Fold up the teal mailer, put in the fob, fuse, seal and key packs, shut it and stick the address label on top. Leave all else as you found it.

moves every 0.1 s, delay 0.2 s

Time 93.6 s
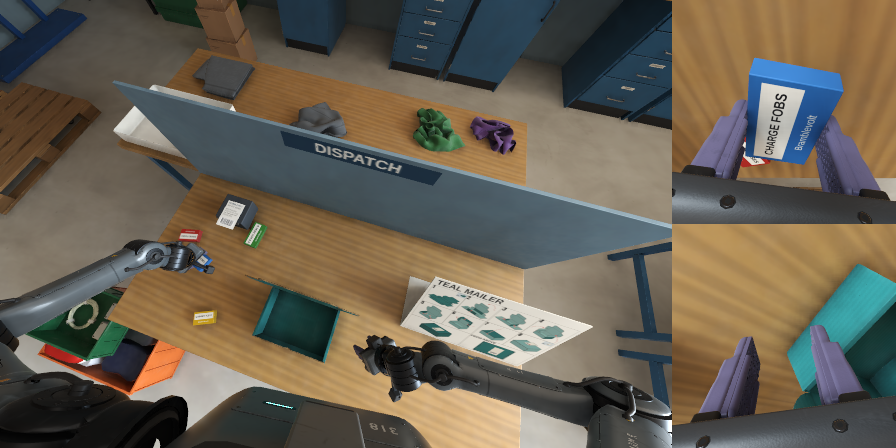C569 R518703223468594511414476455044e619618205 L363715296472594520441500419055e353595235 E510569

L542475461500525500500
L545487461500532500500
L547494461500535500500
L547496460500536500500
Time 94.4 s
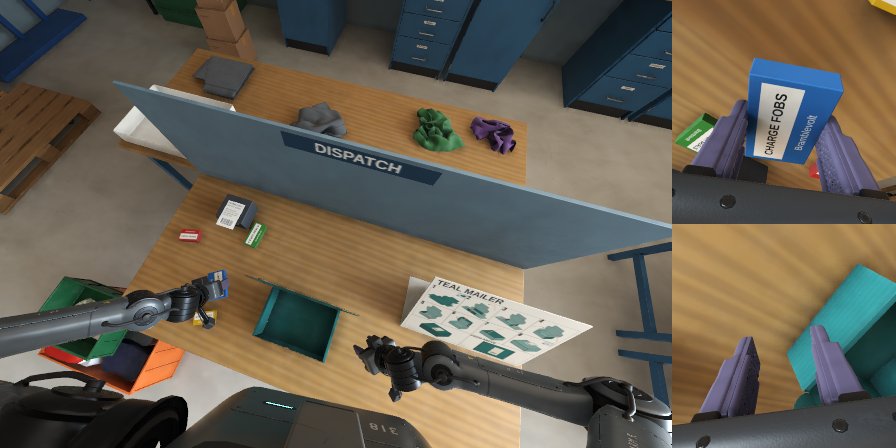C569 R518703223468594511414476455044e619618205 L393704270491594533403499475055e348579232 E510569

L553498468501523500500
L559500475501512500500
L563501479500505500500e517558476
L564501482e527566473
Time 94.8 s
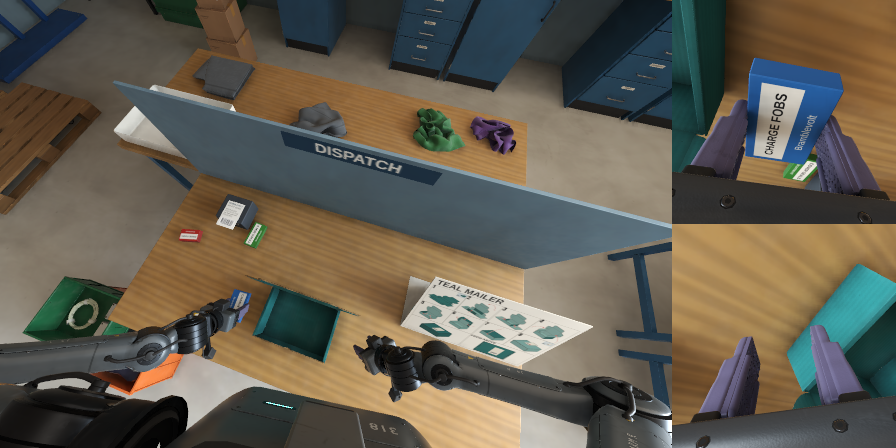C569 R518703223468594511414476455044e619618205 L417702252510594533404500528055e349587226 E510569

L564501484e540571467
L564501483e554573464
L564501482
L561505483
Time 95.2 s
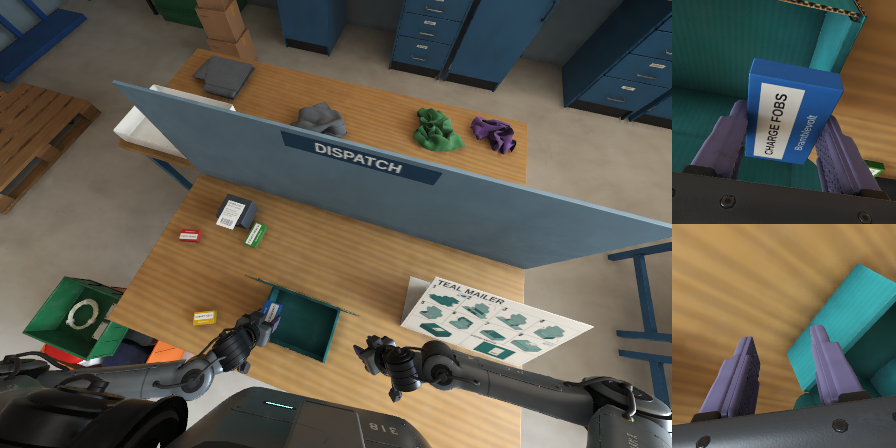C569 R518702223468594511414476455044e619618205 L445702243511594532405500532055e361614214 E510569

L552519487e563539468
L539533491e543521477
L519542494
L505544499
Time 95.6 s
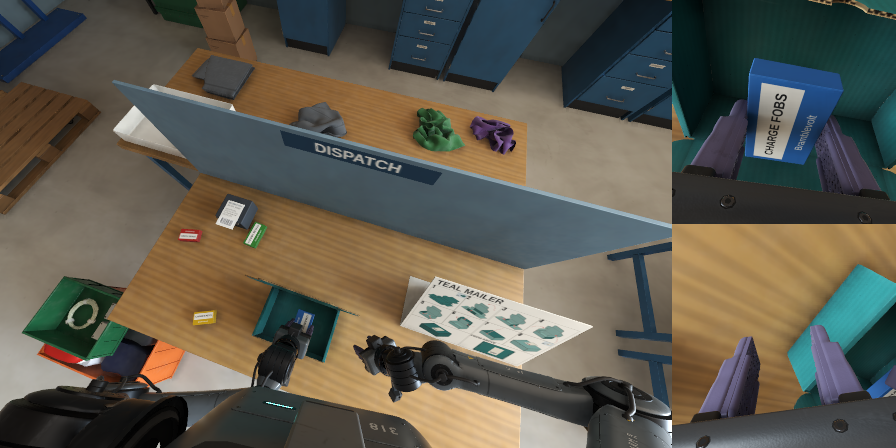C569 R519702223468594511414476455044e618618205 L471706236511594532405500532055e389639200 E510569

L498538500
L498528500
L498515500
hold
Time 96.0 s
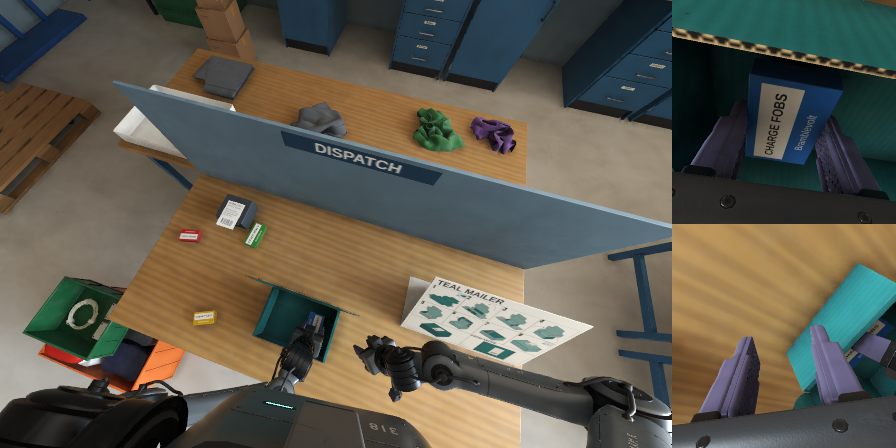C569 R518702223468594511414476455044e619618205 L477724234510594533405500532055e395641197 E510569

L499500500
hold
L500500500500500500515
hold
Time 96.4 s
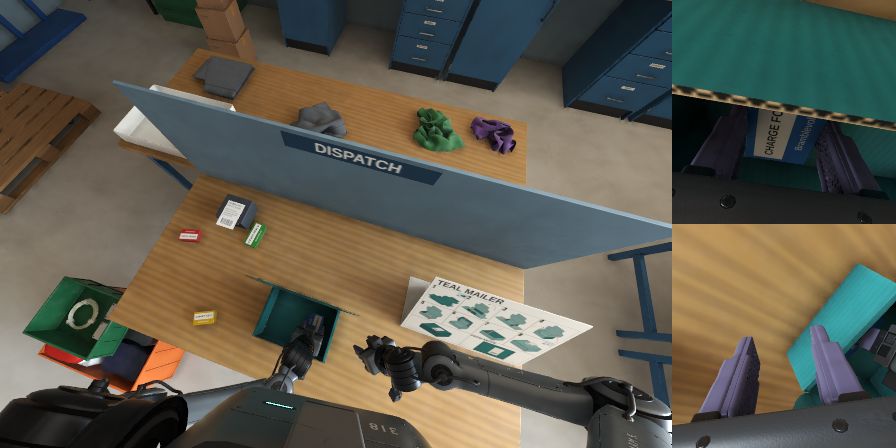C569 R518702223468594511414476455044e619618205 L476728234511594532405500532055e395641197 E510569

hold
hold
hold
hold
L500498500
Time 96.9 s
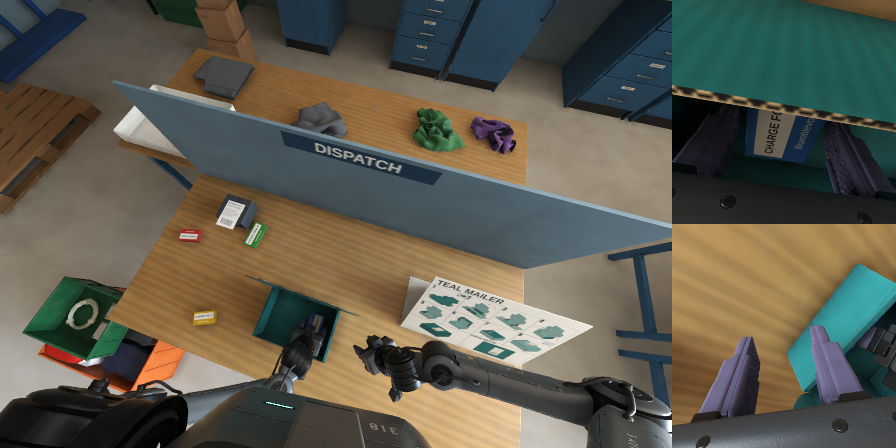C569 R518702223468594511414476455044e619618205 L476728234511594532405500532070e395641197 E510569

L500488500
L500475500
L498455501
L492442503e498497494
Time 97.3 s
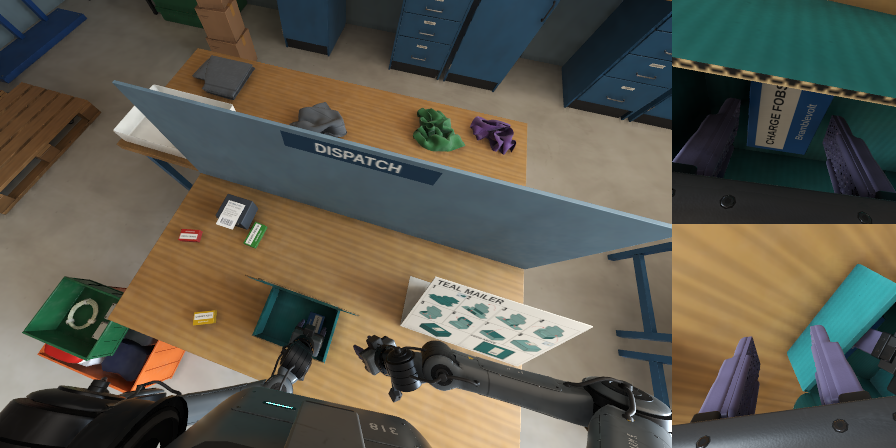C569 R518702223468594511414476455044e619618205 L476724234511594532405500532070e394641197 E510569

L469455508e476485494
L446477513e446467508
L433491518e428450525
L432496520500500500507e427434536
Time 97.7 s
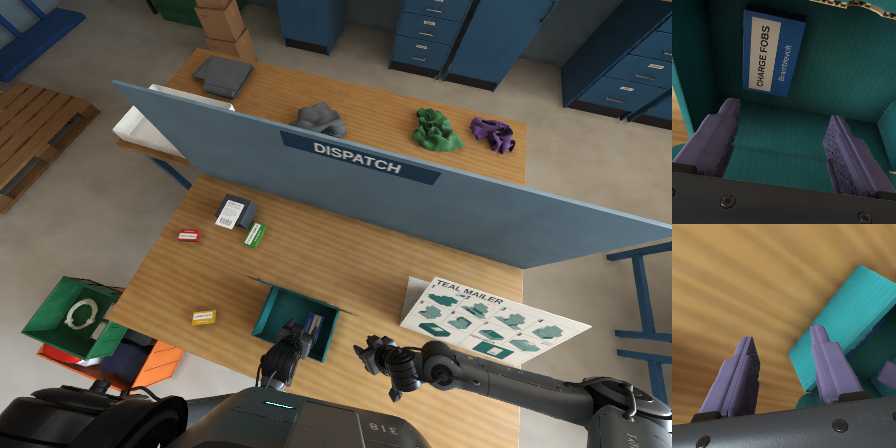C569 R519702222468594511414476455044e618618205 L468704237512594532405501532070e388638196 E510569

L433498518500500500500e437426542
L432499517e451424546
L431500519
L432500522500498500500
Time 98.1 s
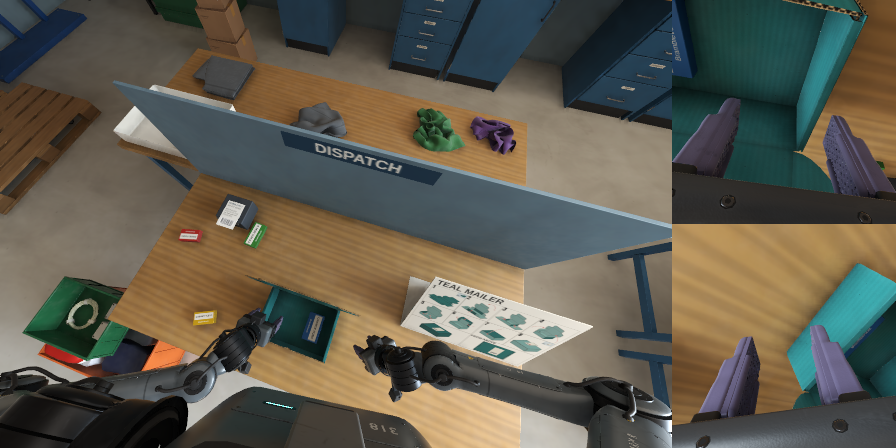C569 R518702223468594511414476455044e619618205 L438702245510594533405499532077e359612210 E510569

L440501529499487500500
L449502537499474499500
L455503544500466500500
L457503545500464500500
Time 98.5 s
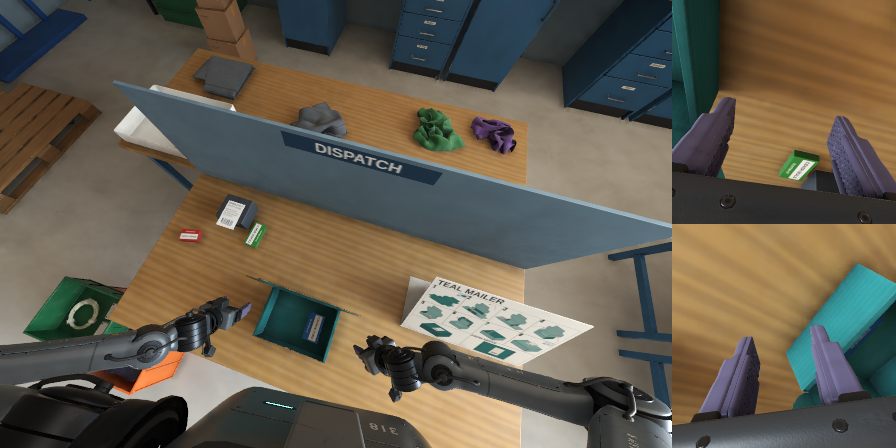C569 R518702223468594511414476455044e619618205 L410703256506594533402500519077e349584226 E510569

L458503545500464500500
L457504545500464500500
L458504544500463500500
L458503543500463500500
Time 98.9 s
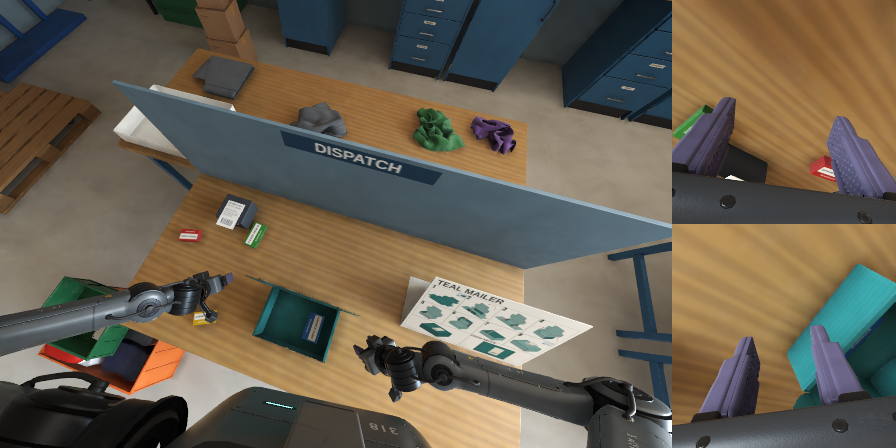C569 R518702223468594511414476455044e619618205 L391704276488594532406500466077e349581231 E510569

L458503543500464501500
L459504543499464501500
L459505543499464500500
L460506542500465500500
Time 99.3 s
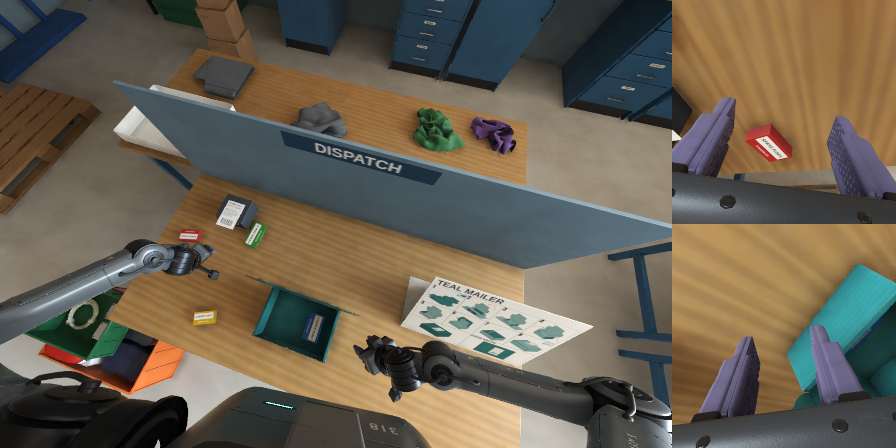C569 R518702223468594511414476455044e619618205 L375705293475594524433500426077e351591232 E510569

L462512540500470500500
L466519539500478500500
L471522533500484501500
L477519526500489501500
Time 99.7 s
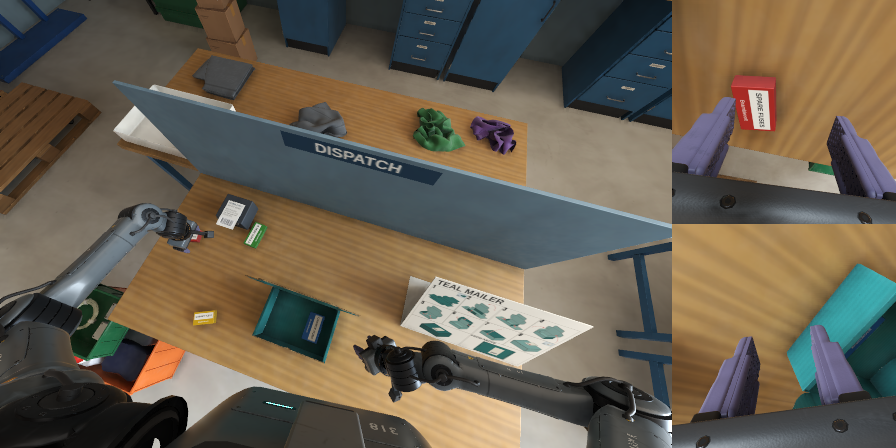C569 R518702223468594511414476455044e619618205 L357708312467594508478500402077e362609241 E510569

L486511515500495501500
L495504506500499501500
hold
hold
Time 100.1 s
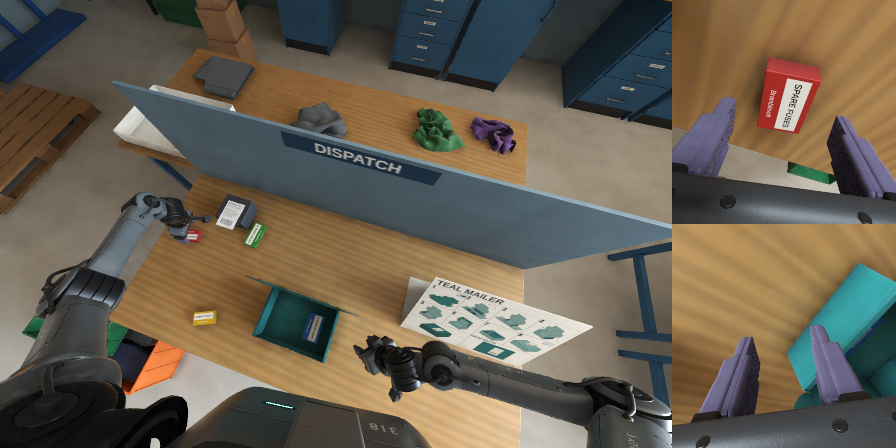C569 R518702223468594511414476455044e619618205 L347716323467594501496500400077e374616254 E510569

L493513498
L486525496500501501500
L487527497
L491522500501501500500
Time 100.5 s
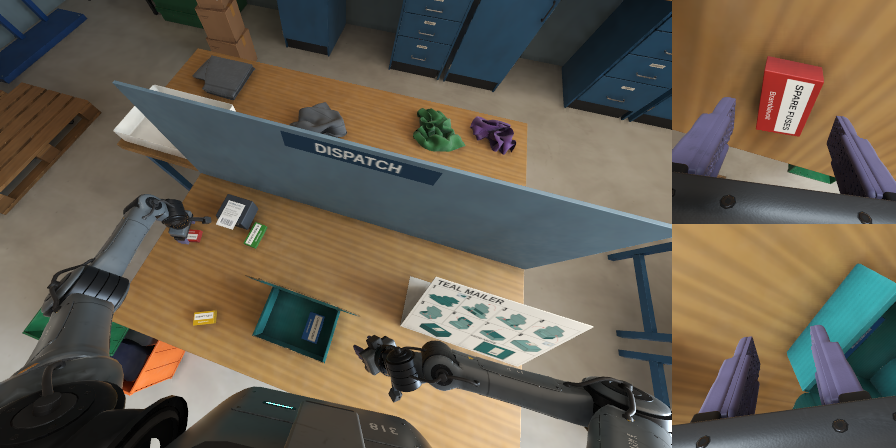C569 R518702223468594511414476455044e619618205 L346718323466594501496500400077e375617255 E510569

L495513501
hold
hold
L499500500500500500460
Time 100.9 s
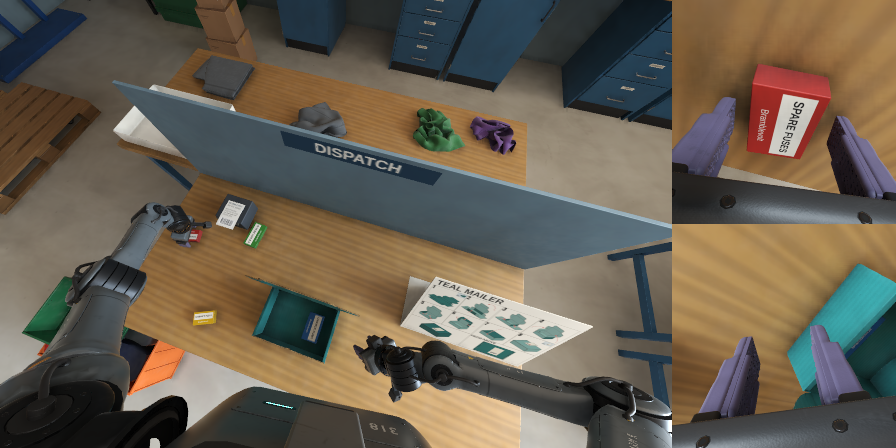C569 R518702223468594511414476455044e619618205 L342728323466594502495500400077e381619260 E510569

L500500500500500500460
L500500500500500500460
L500500500
L500500500500500500460
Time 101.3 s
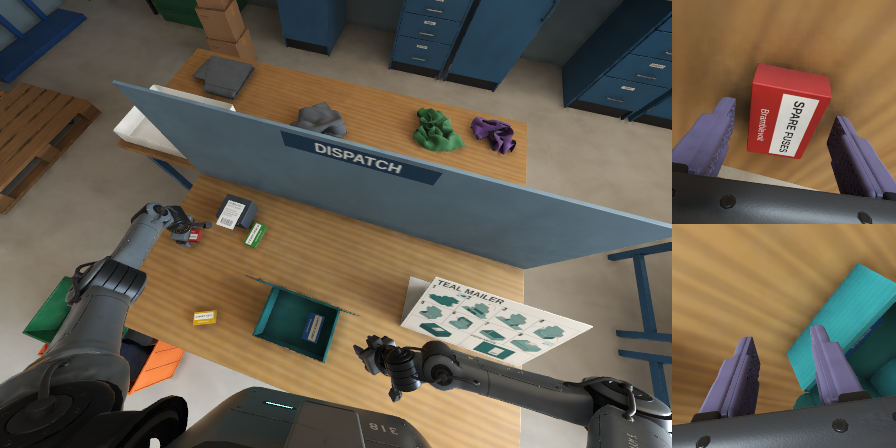C569 R518702223468594511414476455044e619618205 L342728323466594502495500400077e381619260 E510569

L500500500500500500460
L500500500500500500490
L500500500500500500490
L500499500500500500490
L500491500
L500481500
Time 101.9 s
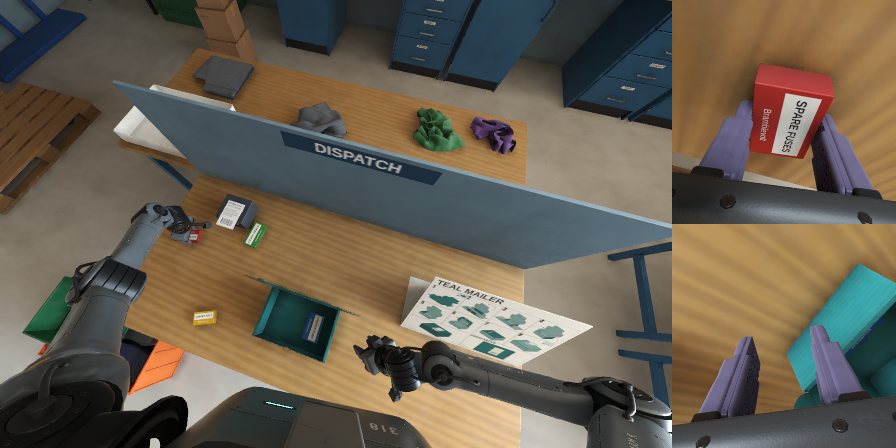C569 R518702223468594511414476455044e619618205 L341728323466594502495500400049e381619260 E510569

L499469500e479486489
L499464500e478483490
L499475500
L500492499499500500500
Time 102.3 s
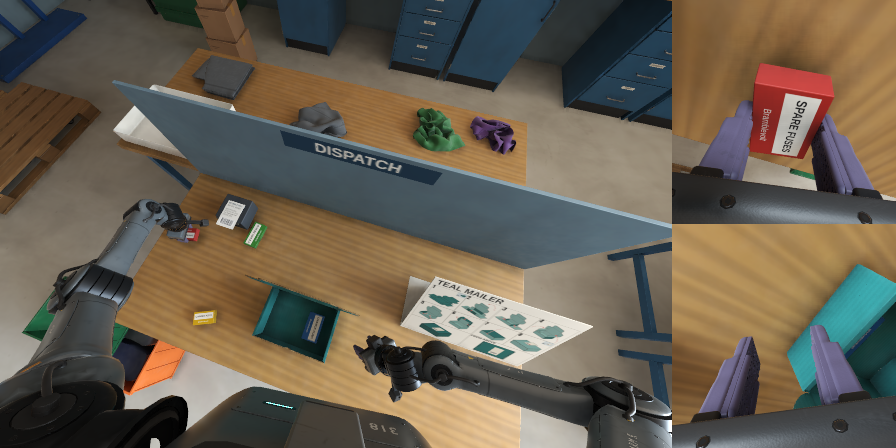C569 R518702223468594511414476455044e619618205 L342722323466594502495500400049e375616256 E510569

hold
hold
L512491488500505500500
L525482474500511500500e473491462
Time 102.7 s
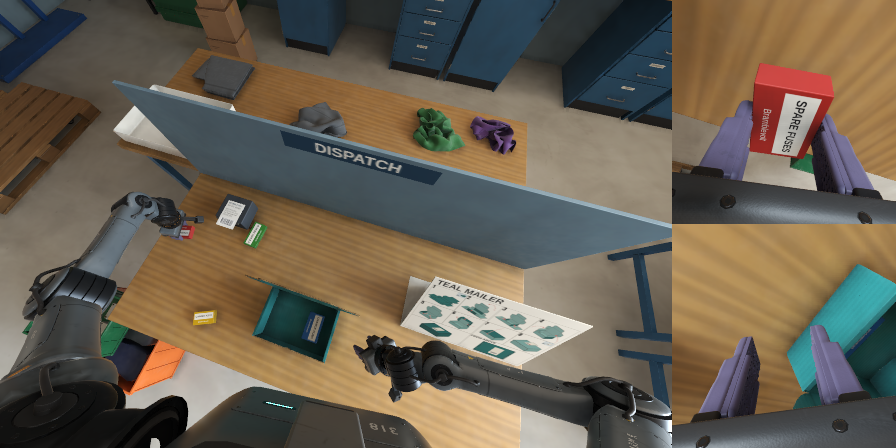C569 R518702223468594511414476455044e619618205 L342714322466594502495500400049e371613254 E510569

L531480465500516500500e470485457
L537483462500521500500e470474462
L542487460500528499500
L545494458499533499500
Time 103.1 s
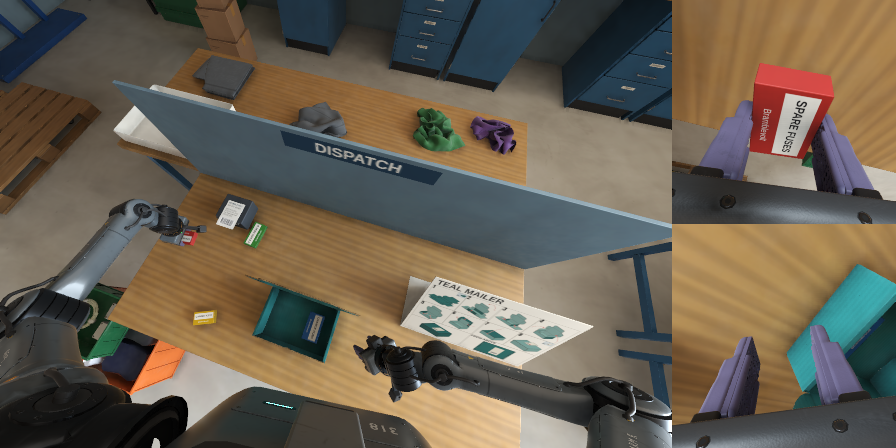C569 R518702222468594511414476455044e619618205 L350708313466594507480500402049e362609241 E510569

L546498456499535499500
L547499456500536499500
L546498456500536499500
L546498456500536499500
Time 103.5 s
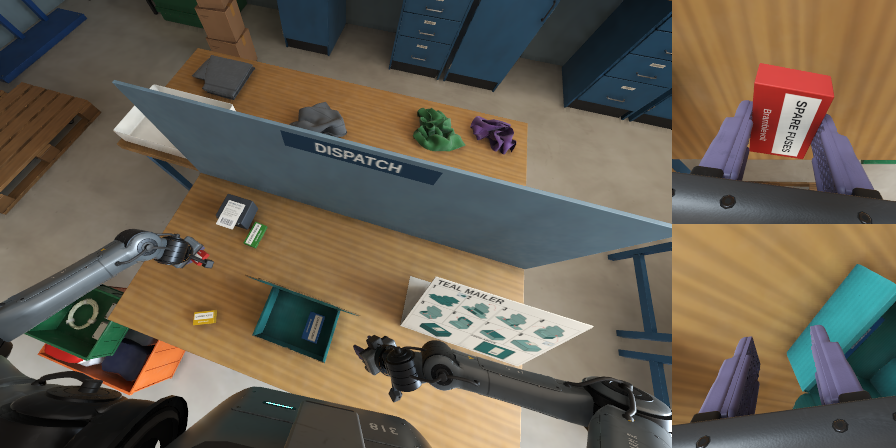C569 R518702223468594511414476455044e619618205 L369704295472594521438500421049e351592231 E510569

L546498456500536499500
L546498456500536500500
L546498456500536500500
L546498456500535500500
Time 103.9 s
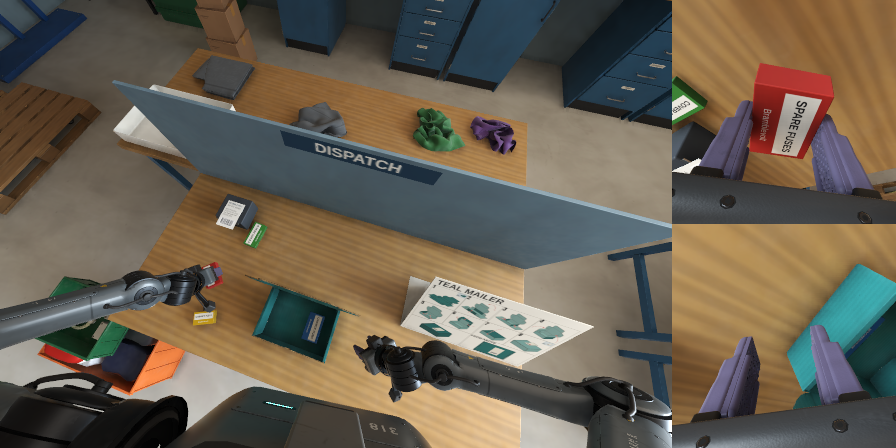C569 R518702223468594511414476455044e619618205 L389703276488594532407500464049e348580231 E510569

L547498457500532499500
L551499462500526499500
L556499469501518500500
L561500476
